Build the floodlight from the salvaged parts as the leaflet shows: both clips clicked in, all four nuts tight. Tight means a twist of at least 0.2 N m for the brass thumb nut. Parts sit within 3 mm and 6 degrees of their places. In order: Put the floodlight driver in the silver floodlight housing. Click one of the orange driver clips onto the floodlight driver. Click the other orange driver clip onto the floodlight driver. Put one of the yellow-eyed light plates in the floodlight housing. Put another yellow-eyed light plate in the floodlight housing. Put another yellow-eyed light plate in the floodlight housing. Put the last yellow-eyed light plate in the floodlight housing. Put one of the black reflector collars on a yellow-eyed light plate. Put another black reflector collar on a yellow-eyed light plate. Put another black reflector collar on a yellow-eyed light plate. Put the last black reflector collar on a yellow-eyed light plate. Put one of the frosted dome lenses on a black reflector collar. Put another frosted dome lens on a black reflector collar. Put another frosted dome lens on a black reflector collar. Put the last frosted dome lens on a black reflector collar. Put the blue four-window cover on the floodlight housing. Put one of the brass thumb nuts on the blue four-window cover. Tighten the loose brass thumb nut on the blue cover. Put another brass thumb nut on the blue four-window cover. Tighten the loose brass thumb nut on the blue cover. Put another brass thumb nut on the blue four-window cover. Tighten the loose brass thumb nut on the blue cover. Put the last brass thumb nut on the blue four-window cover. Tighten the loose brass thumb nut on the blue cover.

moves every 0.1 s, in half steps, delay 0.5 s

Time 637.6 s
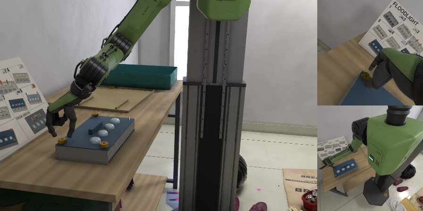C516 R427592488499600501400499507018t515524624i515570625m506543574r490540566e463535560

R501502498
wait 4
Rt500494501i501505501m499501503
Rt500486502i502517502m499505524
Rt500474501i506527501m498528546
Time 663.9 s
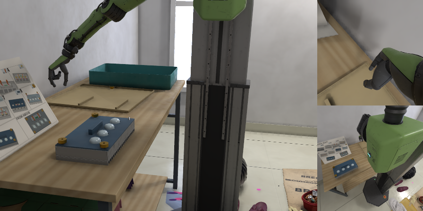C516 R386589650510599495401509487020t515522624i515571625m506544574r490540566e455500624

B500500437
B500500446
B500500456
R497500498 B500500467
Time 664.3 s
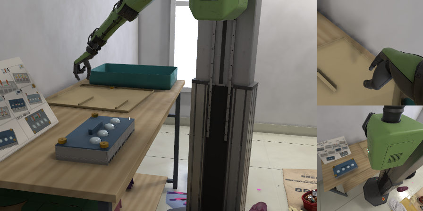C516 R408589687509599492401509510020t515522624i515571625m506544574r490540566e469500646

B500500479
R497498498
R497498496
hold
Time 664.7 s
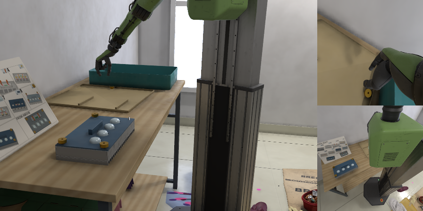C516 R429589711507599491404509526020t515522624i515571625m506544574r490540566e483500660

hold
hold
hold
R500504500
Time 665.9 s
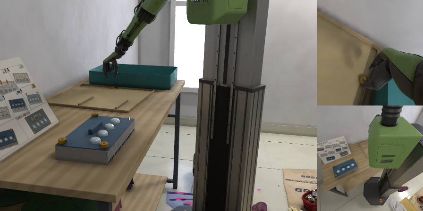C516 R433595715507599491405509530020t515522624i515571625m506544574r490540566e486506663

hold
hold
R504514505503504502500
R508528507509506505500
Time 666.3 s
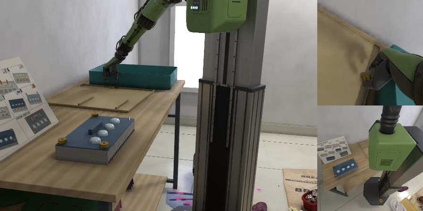C516 R433600715507599491405509530020t515522624i515571625m506544574r490540566e486511663

R507532504508504507500
R502526501508502507500
R502520501507500504500
R500516500507498504500
R501512498
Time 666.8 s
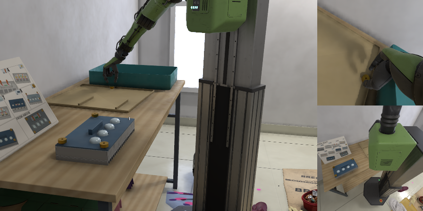C516 R434602716506600493406508532020t515522624i515571625m506544574r490540566e487513662

R501508498502500501500
R500504500
hold
R500500500
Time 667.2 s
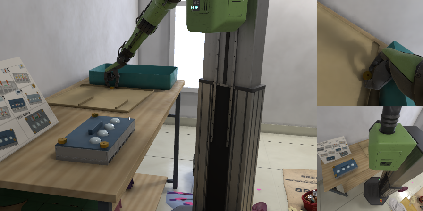C516 R434607716502600498406502533020t515522624i515571625m506544574r490540566e487519660

hold
Rt500505500i500497500
Ri500496500
Rt500505500i500496500
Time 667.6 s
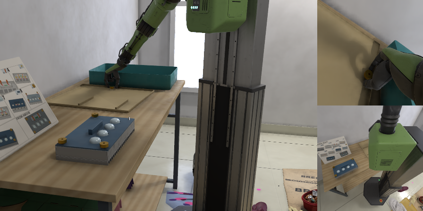C516 R434609716501600500406501533020t515522624i515571625m506544574r490540566e487520659

Rt500504500i500496500
Rt500504500i500495500
Rt501500500i500499500
Rt501504499i501495499m500500499r500500499
Rt501508498i501492498m500500497r500500497
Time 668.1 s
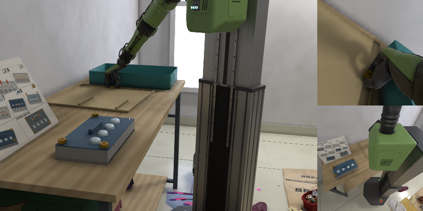C516 R434609716501600500406501533014t515527624i515568625m506543574r490540566e487520659

R500498500
R500484500495498497500t500509498i501491498m500500497r500500497
R498468499491496495500m500500497r500500497
R493456496490492494500m500500497
R486452488488488493500t500509498m500500497r500500497
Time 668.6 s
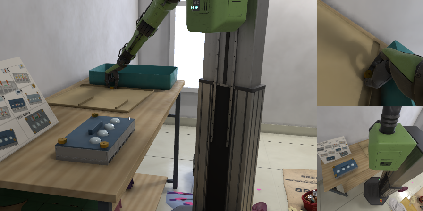C516 R434609716501600500406501533012t515528624i515566626m506543574r490540565e487520659

R471456470488480493500
R457462449489474491500m500500497r500501497
R453474435490472492500
R455484429490470492500m500500497r500501498
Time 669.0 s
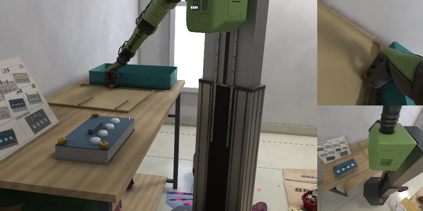C516 R434604716503600495405504531011t515528624i515565625m506544569r490540561e487515661

R461492426491472495500
R463496422493472496500
R467498420493472496500m500501499r500501499
R469498419493474496500
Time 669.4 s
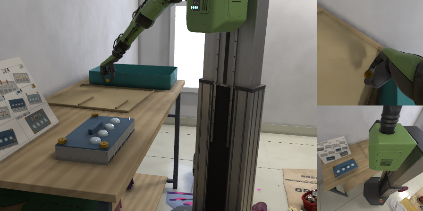C516 R427595708510599488402512514011t515529624i515566625m507544566r490541558e481506663

R470498417493474496500
R473498417493474496500
R476500416495474497500
R479500415494474499500
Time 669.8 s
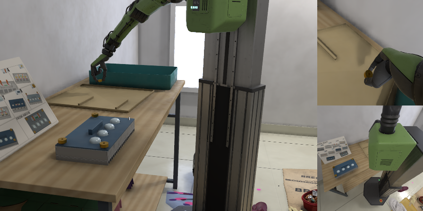C516 R419594692517598486402516492011t515529624i515566625m507544564r490542556e475501662

R481498414494476499500
R484498413494476499500
R487500413496476500500
R489500412496478500500
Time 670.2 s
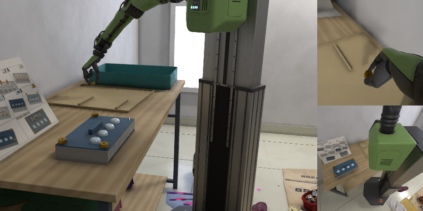C516 R413594674523596485406518473011t515529624i515566625m507545563r490543556e469496659

R494500412496478500500
R499500410497478501500
R504502411496478503500
R509502409498478503500
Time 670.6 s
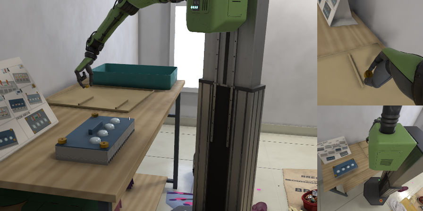C516 R410594655526596486412517455011t515529624i515566625m507545563r490543556e463493656

R515504410498480503500
R523506412499482506500
R533508415501484507500
R542510420502484508500
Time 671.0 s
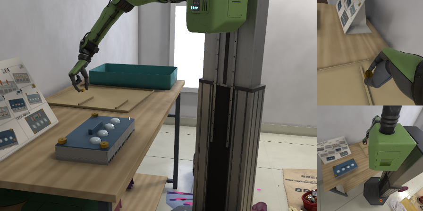C516 R409594636528595489421516441011t515529624i515566625m507545563r490543556e458489652

R551512428504484509500
R562516434503484511500
R571514441503486511500
R576508446506488510500
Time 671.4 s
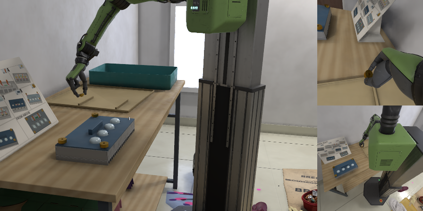C516 R413596617526596492430513430011t515529624i515566625m507545563r490543556e455487649

R578500450506488510500
R580496451506488510500
R581488453506488510500
R581482458504488509500
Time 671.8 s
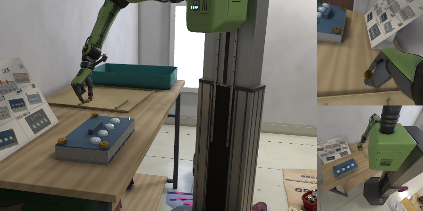C516 R425599602520598497438510422011t515529624i515566625m507545563r490543556e456488650

R577476465504488509500
R572472469505488507500
R565470474504490505500
R557474479503492504500
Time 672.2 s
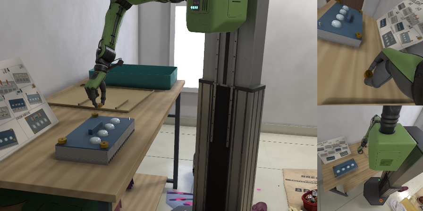C516 R442599592512599504444509417011t515529624i515566626m507545563r490543556e459490653

R548476483503494504500
R541478488501494503500
R531480490502496501500
R523484492502498501500
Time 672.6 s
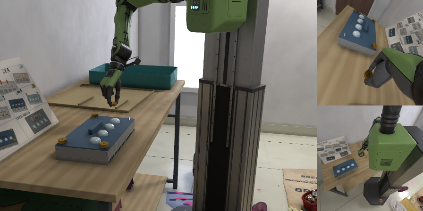C516 R458594584504600508451509413011t515529624i515566625m507545563r490543556e465494657

R512492495
hold
hold
hold
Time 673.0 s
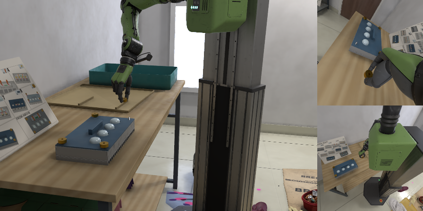C516 R467589581501600509455509411011t515529624i515566625m507545563r490543556e469496659

B500500509
B500500524
R501500498500498500500 B500500541
B500500554
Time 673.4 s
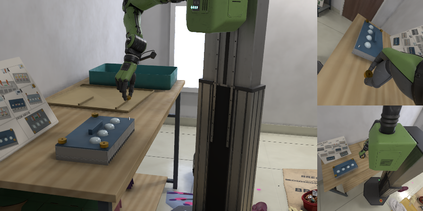C516 R469587581501600510456509411011t515529624i515566625m507545563r490543556e470497660

R499500497 B500500563
B500500569
B500500568
B500500563
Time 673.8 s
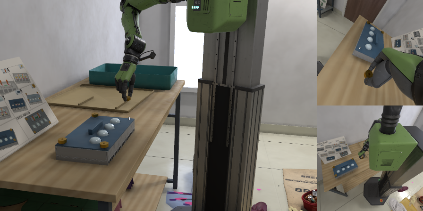C516 R469587575500600510462509408011t515529624i515566625m507545563r490543556e465497654

B500500554
B500500541
Rt502509498r500501500 B500500525
hold
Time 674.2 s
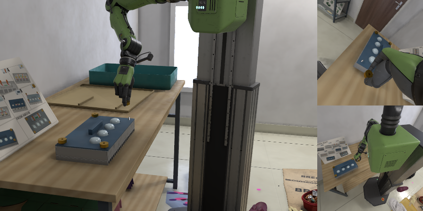C516 R471587557498600510481509402011t515529624i515566625m507545563r490543556e451497634

R501500503
hold
hold
hold
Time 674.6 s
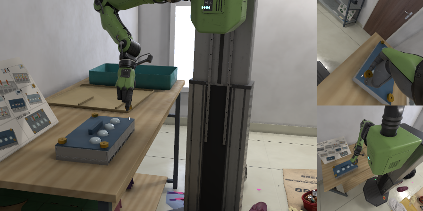C516 R473587546497600509494509401011t515529624i515566625m507545563r490543556e444497619

hold
R500504500
R500512500t499508498e500512500
R500514500e498516499
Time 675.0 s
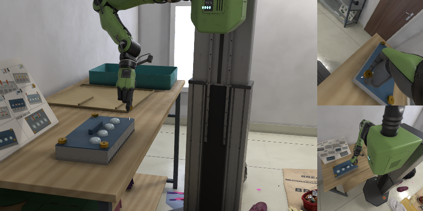C516 R474587546497600509494509401011t516529624i515566625m507545563r490543556e444497620

R501508498e498510499
hold
hold
hold
